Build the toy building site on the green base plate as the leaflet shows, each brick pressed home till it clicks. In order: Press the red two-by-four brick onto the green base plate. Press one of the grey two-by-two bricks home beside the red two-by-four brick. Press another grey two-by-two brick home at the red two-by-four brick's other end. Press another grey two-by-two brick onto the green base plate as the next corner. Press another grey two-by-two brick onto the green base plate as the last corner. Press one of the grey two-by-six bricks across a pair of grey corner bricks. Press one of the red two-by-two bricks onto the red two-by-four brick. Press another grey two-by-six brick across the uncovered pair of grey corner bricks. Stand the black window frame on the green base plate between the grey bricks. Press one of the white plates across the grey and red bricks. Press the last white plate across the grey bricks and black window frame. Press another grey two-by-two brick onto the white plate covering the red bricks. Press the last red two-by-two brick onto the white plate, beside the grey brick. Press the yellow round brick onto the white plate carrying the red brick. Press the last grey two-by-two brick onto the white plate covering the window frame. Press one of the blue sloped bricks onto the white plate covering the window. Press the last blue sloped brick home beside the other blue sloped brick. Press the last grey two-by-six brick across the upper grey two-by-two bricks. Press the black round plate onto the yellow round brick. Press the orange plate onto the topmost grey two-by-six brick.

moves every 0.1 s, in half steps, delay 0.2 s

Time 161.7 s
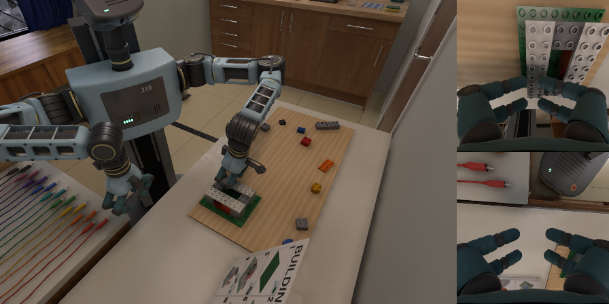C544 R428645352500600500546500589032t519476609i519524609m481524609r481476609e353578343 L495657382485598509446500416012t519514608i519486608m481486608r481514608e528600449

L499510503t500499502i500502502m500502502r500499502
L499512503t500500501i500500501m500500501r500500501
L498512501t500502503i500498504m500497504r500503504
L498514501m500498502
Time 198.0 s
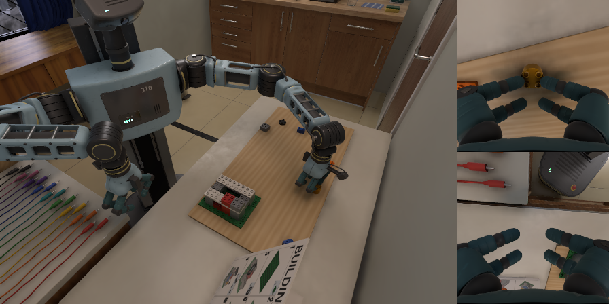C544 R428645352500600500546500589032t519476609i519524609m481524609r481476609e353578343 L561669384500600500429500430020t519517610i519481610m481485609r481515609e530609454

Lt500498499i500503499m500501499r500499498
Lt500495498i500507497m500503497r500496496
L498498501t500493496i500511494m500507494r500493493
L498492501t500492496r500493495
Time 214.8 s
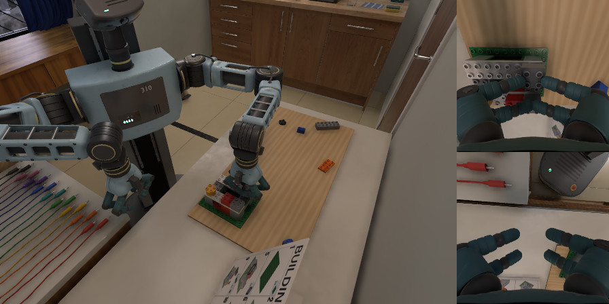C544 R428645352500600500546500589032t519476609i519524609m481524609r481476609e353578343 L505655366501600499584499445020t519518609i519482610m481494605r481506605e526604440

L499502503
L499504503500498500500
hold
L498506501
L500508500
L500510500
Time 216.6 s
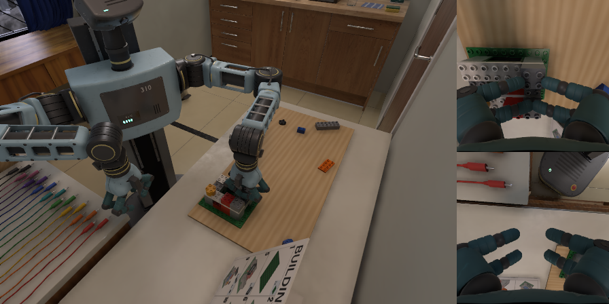C544 R428645352500600500546500589032t519476609i519524609m481524609r481476609e353578343 L505657366500600500584500446020t519518608i519482608m481494605r481506605e525605440

hold
hold
hold
hold
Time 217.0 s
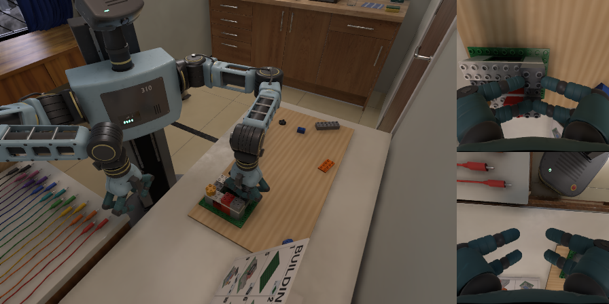C544 R428645352500600500546500589032t519476609i519524609m481524609r481476609e353578343 L505656366500600500584500446020t519518609i519482609m481494605r481506605e526605440

hold
L500502500t500496498i500507496m500501499r500499499
Lt500501500i500500499m500499500r500500499
L499504503t500502500i500498500m500498500r500502500
L499502503t500505500i500495500m500496500r500504500
L499498503t500507501i500493501m500487502r500514502
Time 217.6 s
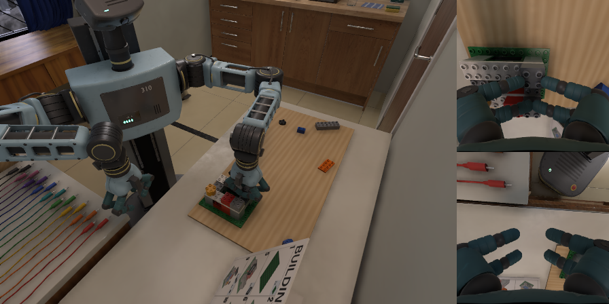C544 R428645352500600500546500589032t519476609i519524609m481524609r481476609e353578343 L505656366500600500584500446020t519518609i519482609m481493605r481507604e526605440

L499492503t500501500i500499500m500489503r500511503
L499482503m500491503r500509503
L503474507r500504503
L515478524m500498502
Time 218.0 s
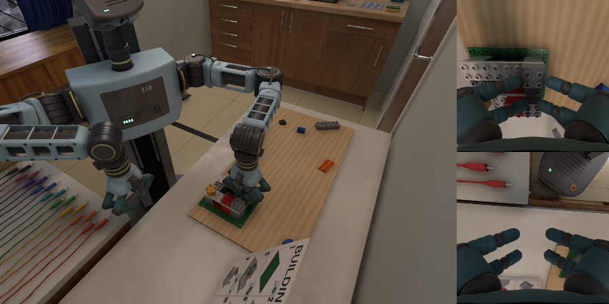C544 R428645352500600500546500589032t519476609i519524609m481524609r481476609e353578343 L505656366500600500584500446029t519523609i519477610m481483607r481517607e526605440

L531484548500498500500r500502501
L555492583502496499500m500499501
L576496613502494499500
L591498635502492499500
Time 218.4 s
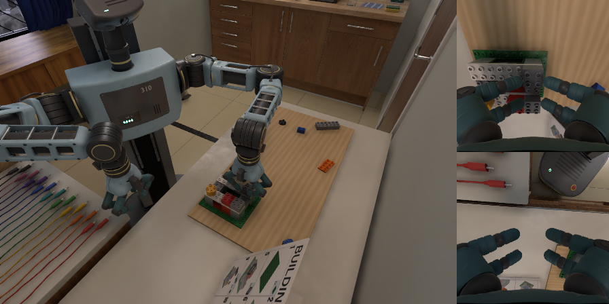C544 R428645352500600500546500589032t519476609i519524609m481524609r481476609e353578343 L508653370500600499584500446026t519521609i519479609m481480609r481520609e528604446

L601500648500492500500
L604500654500490500500
L605500658
L605500658502490499500
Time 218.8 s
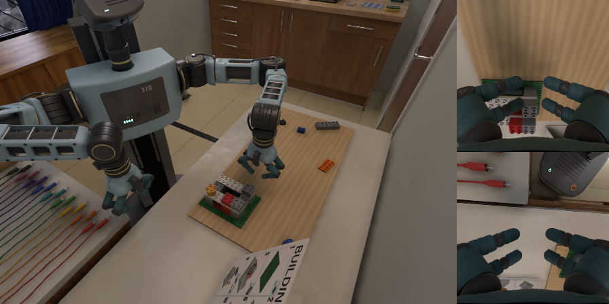C544 R428645352500600500546500589032t519476609i519524609m481524609r481476609e353578343 L522653389500600499586499449026t519521609i519479609m481480609r481521609e531605468

L605500658
L605498658503490501500
L606498659503492501500
L606502659502490499500
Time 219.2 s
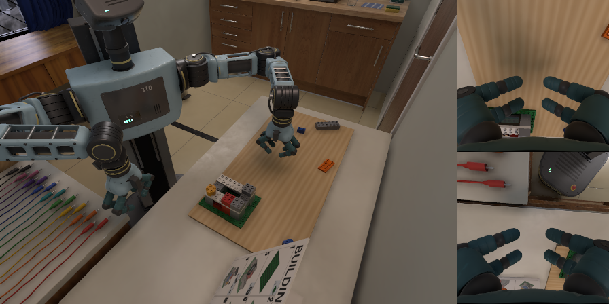C544 R428645352500600500546500589032t519476609i519524609m481524609r481476609e353578343 L538653412500600499588499453026t519521609i519479609m481480609r481521609e528606491

L605510658504490498500
Re502500499 L600530651e455506573
L591548640502492499500
L572556611
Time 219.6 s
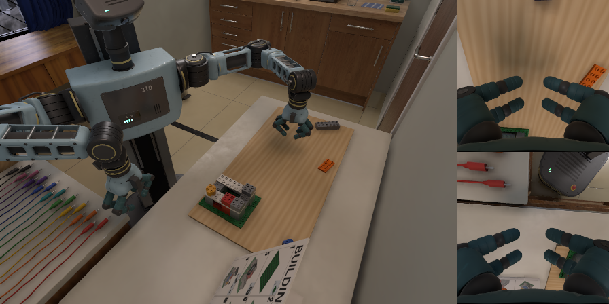C544 R428645352500600500546500589032t519476609i519524609m481524609r481476609e353578343 L554654435500600499591500458026t519521609i519479609m481480609r481521609e520606506

L552552582
L532536550501498497500
hold
hold
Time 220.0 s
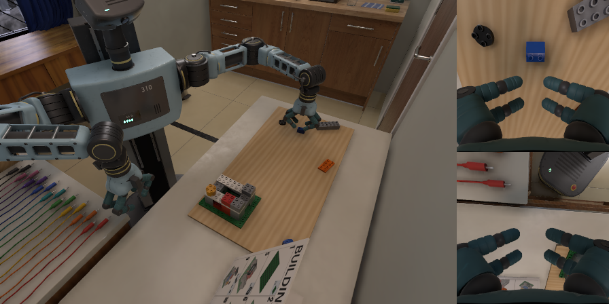C544 R428645352500600500546500589032t519476609i519524609m481524609r481476609e353578343 L565661451499600499592500460026t519521609i519479609m481480609r481521609e517607511

L500500504
hold
hold
hold
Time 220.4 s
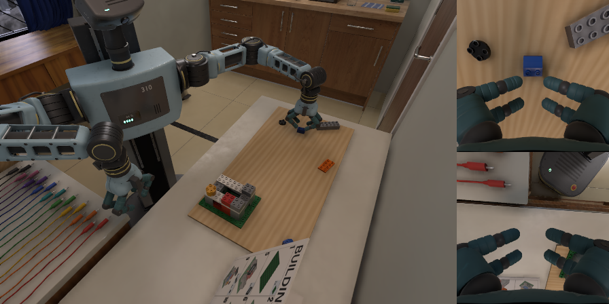C544 R428645352500600500546500589032t519476609i519524609m481524609r481476609e353578343 L567663453500600500592500460026t519521609i519479609m481480609r481521609e516607511

hold
L497498499
hold
L495498498
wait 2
L498498501
hold
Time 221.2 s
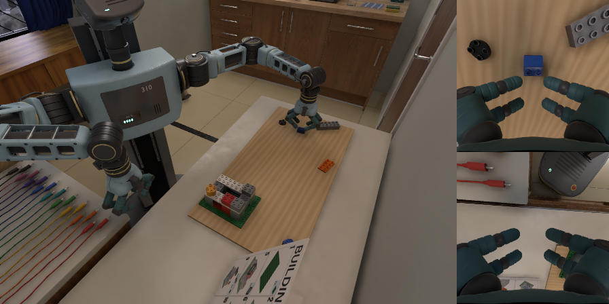C544 R428645352500600500546500589032t519476609i519524609m481524609r481476609e353578343 L566663453500600500592500460026t519521609i519479609m481480609r481521609e516606511

hold
L497506499
L497514499
L497524499
L498528501t500495500i500505500m500505500r500495500
L498526501
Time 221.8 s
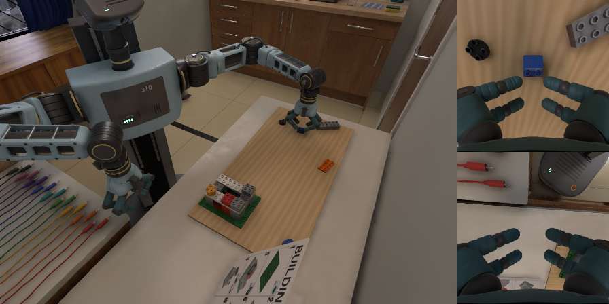C544 R428645352500600500546500589032t519476609i519524609m481524609r481476609e353578343 L566665453500600500592500460026t519521609i519479609m481480609r481521609e516606511

L498522501t500495500i500505500m500505500
L498514501t500495500i500505500m500505500r500495500
Lt500495500i500505500m500505500r500495500
L498504501t500495500i500501500m500505500r500495500
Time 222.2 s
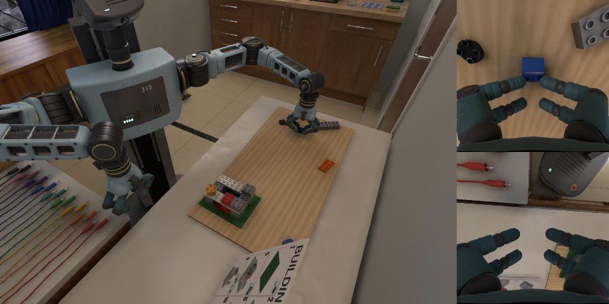C544 R428645352500600500546500589032t519476609i519524609m481524609r481476609e353578343 L567669453500600500592500460015t519515609i519484609m481485609r481516609e516606511

Lt500500499m500505500r500495500
Lt500500499i500500499m500505500r500495500
L496506502m500505500r500495500
Lm500505500r500495500
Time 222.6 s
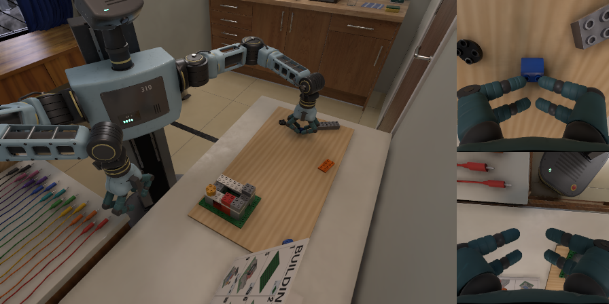C544 R428645352500600500546500589032t519476609i519524609m481524609r481476609e353578343 L567669453500600500592500460015t519515609i519484609m481491609r481510609e517606511

Lm500502500r500497500
L498500501t500499499i500502499m500501498r500499498
L498494501501500502500t500498499i500504498m500502497r500498497
L496480500m500503497
L494462496
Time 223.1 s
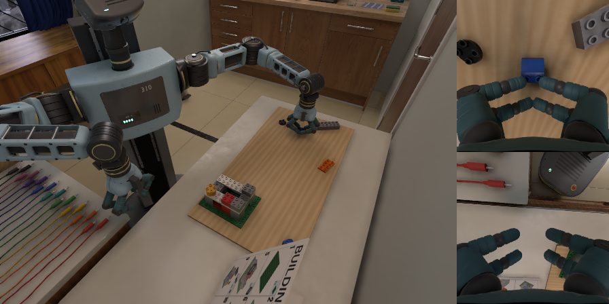C544 R428645352500600500546500589032t519476609i519524609m481524609r481476609e353578343 L567669453500600500592500460015t519515608i519484608m481494608r481507608e517607511

L480428484t500497499r500498499
L463404468500502500500
L435396443500504500500
L409406419500506500500
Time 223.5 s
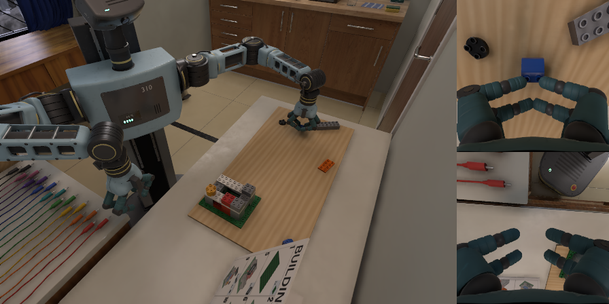C544 R428645352500600500546500589032t519476609i519524609m481524609r481476609e353578343 L565661451500600500592500460015t519515609i519484608m481494608r481507608e517606511

L388434399500506500500
L376462390500508500500
L369482384501508502500
L368494382501508502500
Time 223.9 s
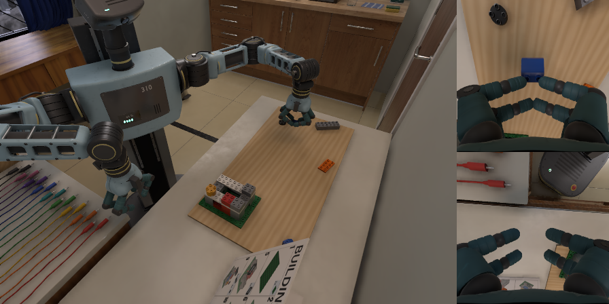C544 R428645352500600500546500589032t519476609i519524609m481524609r481476609e353578343 L551649438501600500590499457015t519515609i519484608m481494608r481507608e519605507

L365498381501508502500
Re500500500 L365500379499508503500e546494398
L363500380499508503500
L365500379498508501500
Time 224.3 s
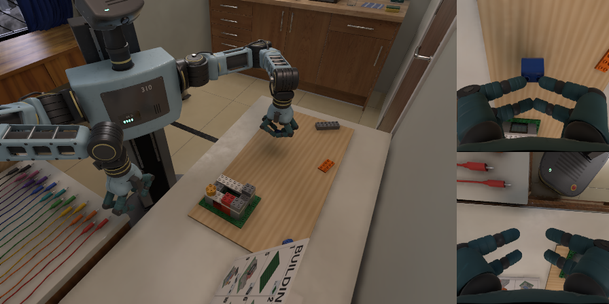C544 R428645352500600500546500589032t519476609i519524609m481524609r481476609e353578343 L531648420501600501589500454015t519515609i519484608m481494608r481507608e526605495

L365498381498508501500
L365500381498508501500
L363500380499508503500e506486339
L363500382499508503500
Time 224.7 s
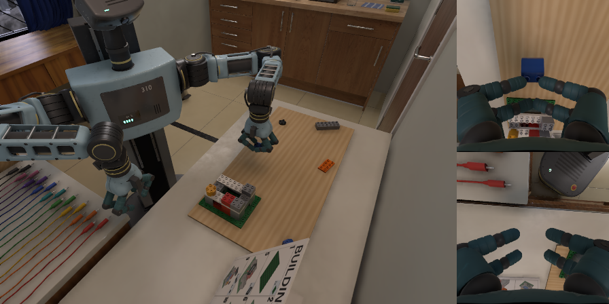C544 R428645352500600500546500589032t519476609i519524609m481524609r481476609e353578343 L512648402501600501587500450015t519515609i519484608m481494608r481507608e531604475

L370500387498508501500
L384500399498508501500
L408500420
L432500442
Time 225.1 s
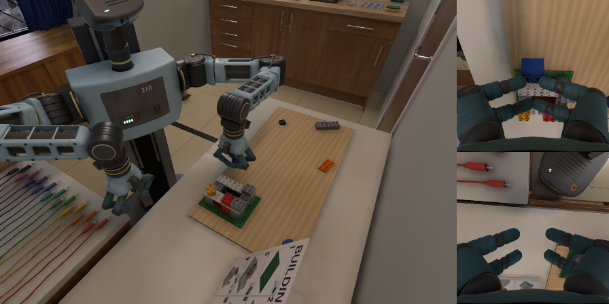C544 R428645352500600500546500589032t519476609i519524609m481524609r481476609e353578343 L493648385501600501585500447015t519515609i519484608m481494608r481507608e529602451

L459500465498502501500
hold
hold
hold
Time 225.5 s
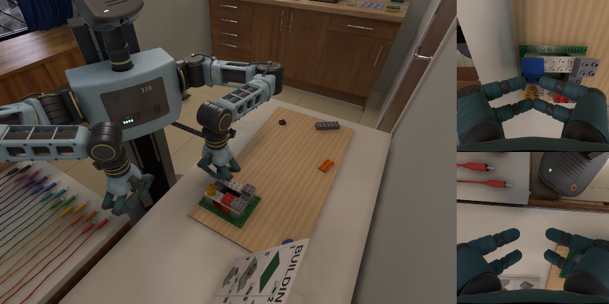C544 R428645352500600500546500589032t519476609i519524609m481524609r481476609e353578343 L484648378500600501584500445015t519515609i519484608m481494608r481507608e526601441

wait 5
L500500504
hold
hold
hold
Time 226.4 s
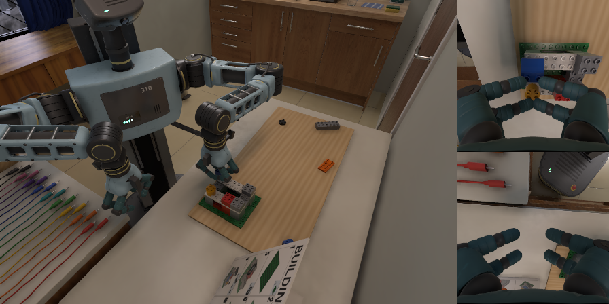C544 R428645352500600500546500589032t519476609i519524609m481524609r481476609e353578343 L484649378500600500584500445015t519515609i519484608m481494608r481507608e526601441

hold
L500514500497500499500
L502528499495500498500
L503532501
L501528502
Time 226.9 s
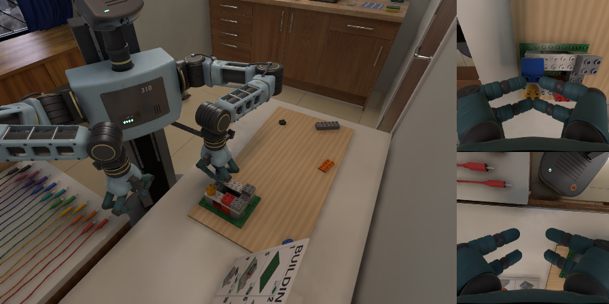C544 R428645352500600500546500589032t519476609i519524609m481524609r481476609e353578343 L484649378500600500584500445015t519515609i519484608m481494608r481507608e526602441

hold
hold
hold
hold
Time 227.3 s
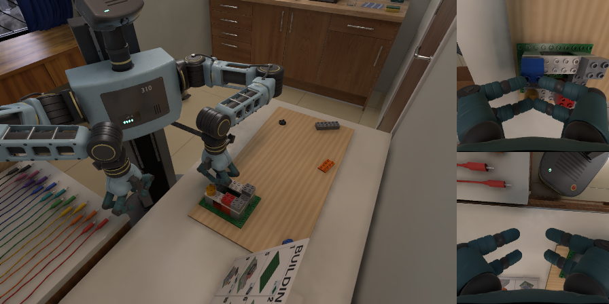C544 R428645352500600500546500589032t519476609i519524609m481524609r481476609e353578343 L484654378501600498584498445015t519515609i519484608m481494608r481507608e526603442

hold
L498502501502500499500
hold
L498504501502498499500
hold
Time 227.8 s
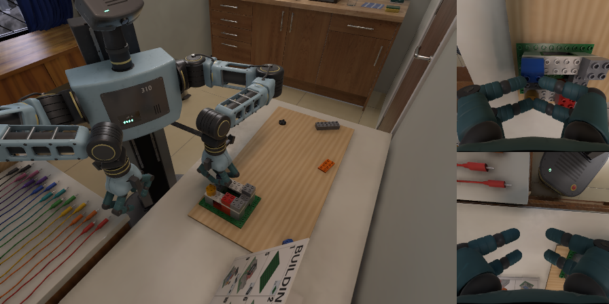C544 R428645352500600500546500589032t519476609i519524609m481524609r481476609e353578343 L484654377501600499584498445015t519515609i519484608m481494608r481507608e526603442

L501504502
L501504502
L499506503
L499506503
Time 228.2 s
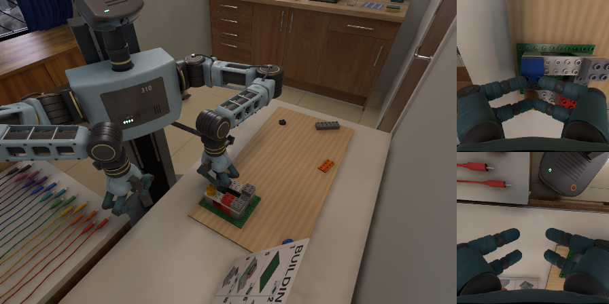C544 R428645352500600500546500589032t519476609i519524609m481524609r481476609e353578343 L485655377501600499584498446015t519515609i519484608m481494608r481507608e526604441

hold
hold
hold
L500506500
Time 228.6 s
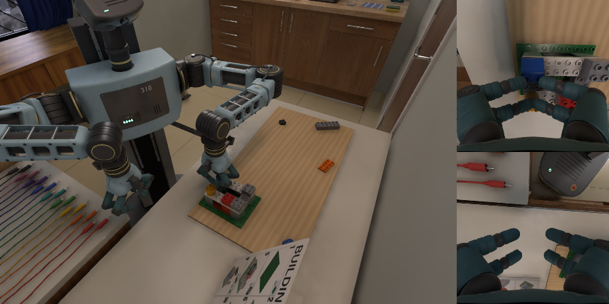C544 R428645352500600500546500589032t519476609i519524609m481524609r481476609e353578343 L484655377502600499584498446015t519515609i519484608m481494608r481507608e526604441

L500508500i500503500
L501512502
L501516502
L502518504
L502522506
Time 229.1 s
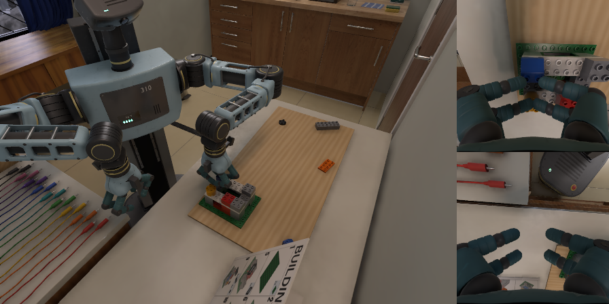C544 R427645352500600500546500589032t519476609i519524609m481524609r481476609e353578343 L484656377502600499584498446015t519515608i519484608m481494608r481507608e526604441

L502524506
L502528506i500504499
hold
hold
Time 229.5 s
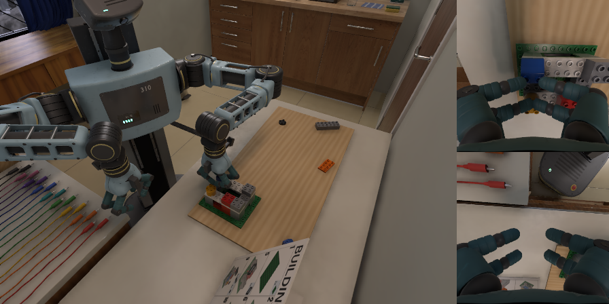C544 R427645352500600500546500589032t519476609i519524609m481524609r481476609e353578343 L484656378502600499584498446015t519515607i519484607m481494608r481507608e526604441

L501520502
L501514502
L500508500
L500504500
L500500500
L498496501
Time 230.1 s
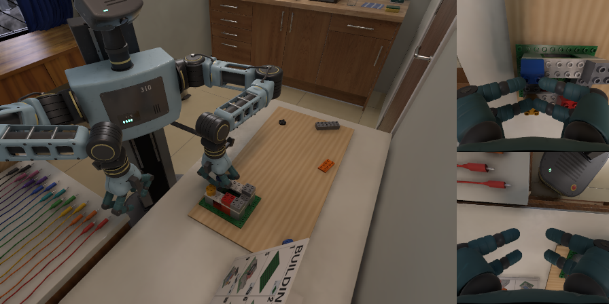C544 R428645352500600500546500589032t519476609i519524609m481524609r481476609e353578343 L485656378502600500584498446015t519515607i519484606m481494608r481507608e526605441

L498494501
L498492501
hold
hold
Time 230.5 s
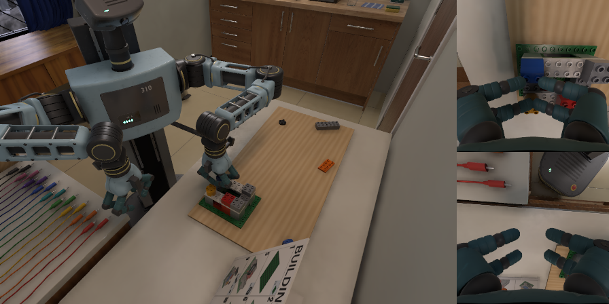C544 R428645352500600500546500589032t519476609i519524609m481524609r481476609e353578343 L485656378502600499584498446015t519514608i519484608m481494608r481507608e526604441

hold
hold
R499490503 L499500503m500502499
R499482503 L499502503t500499500i500501500m500501500r500499500
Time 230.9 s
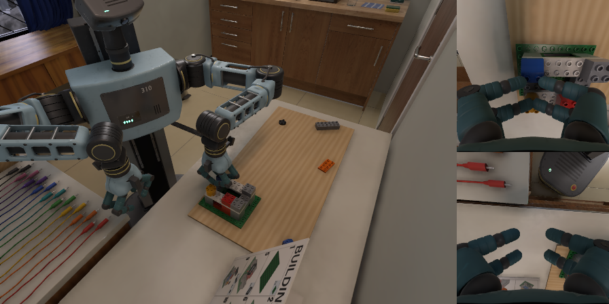C544 R428645352500600500546500589032t519476609i519524609m481524609r481476609e353578343 L485655377501600499584498446015t519515609i519484609m481494608r481507608e526604441

R499480503 L499504503t500501500i500499500m500499500r500501500
Lt500504500i500497500m500497500r500503500
L500498500t500506500i500494500m500495500r500505500
L500490500i500493500m500487500r500512500
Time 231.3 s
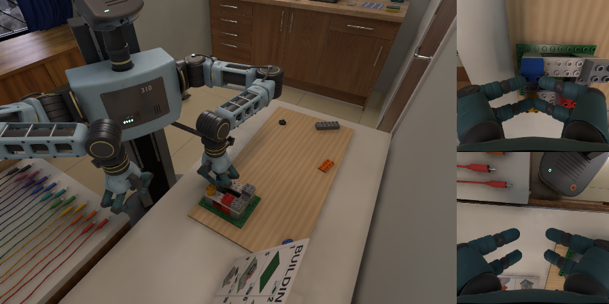C544 R428642352500600500546500589032t519476609i519524609m481524609r481476609e352577343 L484656378501600499584498446016t519516609i519483609m481493608r481508608e526604442

L500476500i500496500
L498460501501500502500i500500499r500509501
L499434503i500501500
L499418503
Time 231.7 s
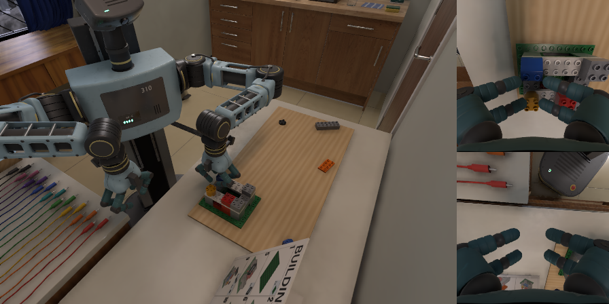C544 R428642352500600500546500589032t519476609i519524609m481524609r481476609e352577343 L485653377501600499584499446027t519520609i519478609m481481609r481519609e526603441

L499430503501500502500e494464496
L498454501e496478495
Lm500499501e496486495
hold
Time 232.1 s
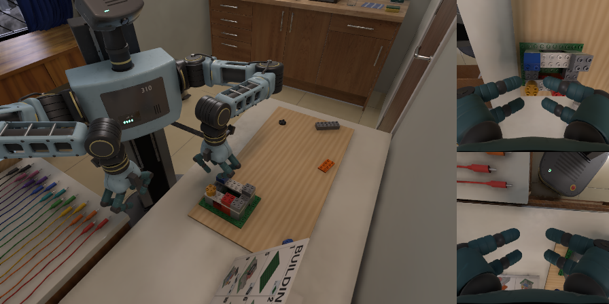C544 R428642352500600500546500589032t519476609i519524609m481524609r481476609e352577343 L485643377500600500584500446026t519521609i519479609m481480609r481521609e525599441

L499498503
hold
B500500499
B497498489
B491494472
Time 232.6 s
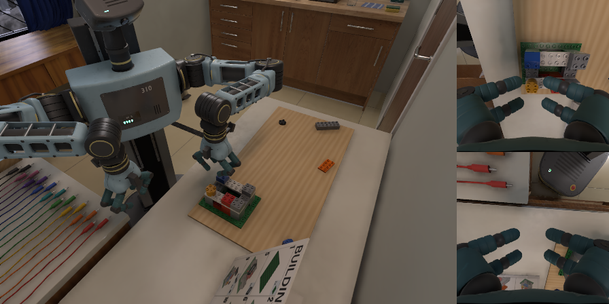C544 R428642352500600500546500589032t519476609i519524609m481524609r481476609e352577343 L484642377500600500584500446026t519521609i519479609m481479609r481521609e525598441

B486491454
B482489443
B482489442
B484490450
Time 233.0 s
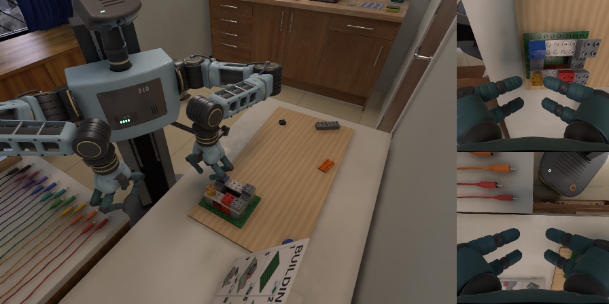C544 R415642352500600500554500584032t519476609i519524609m481524609r481476609e335577352 L474642372500600500579500439026t519521609i519479609m481479609r481521609e518598430

B490493467
B497498484
B503502485
B507505470
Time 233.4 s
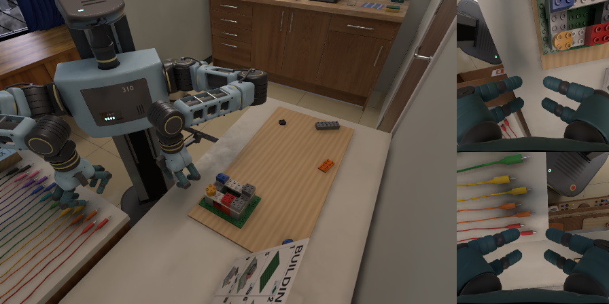C544 R395642355501600500564500577032t519476609i519524609m481524609r481476609e320577362 L456642367500600500571500429026t519521609i519479609m481479609r481521609e510598420

B511506452
B513507442
B513506442
B510505451
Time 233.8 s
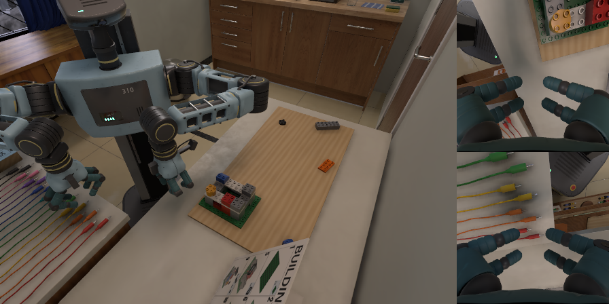C544 R390642352500600500571500571032t519476609i519524609m481524609r481476609e314577368 L451642359500600500564500423026t519521609i519479609m481479609r481521609e509598404

B506504469
hold
hold
hold
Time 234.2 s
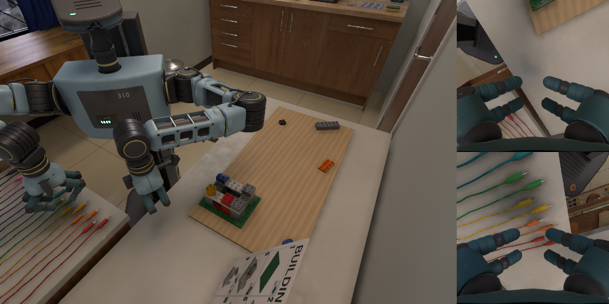C544 R380642351500600500579500562032t519476609i519524609m481524609r481476609e308577375 L442642350500600500554500416026t519521609i519479609m481479609r481521609e506598391

hold
hold
L514500503
L535498505500502500500
